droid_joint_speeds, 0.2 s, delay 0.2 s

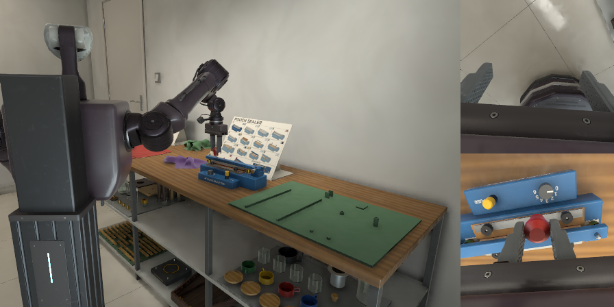R joints -42 143 23 76 -67 43 -16, 549 -420 918, 0 -1 -100, 75 66 -1, 30. L joints 23 -5 7 77 -37 -102 33, 554 185 648, 0 0 -100, 0 -100 0, 110. Torso joints 581. Base. Camera -859 -391 1237, 97 -7 -23, -6 -100 2

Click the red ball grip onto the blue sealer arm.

[-0.02, 0.02, 0.00, -0.02, 0.00, 0.01, 0.00, 0.99, 0.01, 0.01, 0.00, -0.03, 0.00, 0.01, 0.00, 0.00, 0.000, 0.138, 0.037, 0.00]
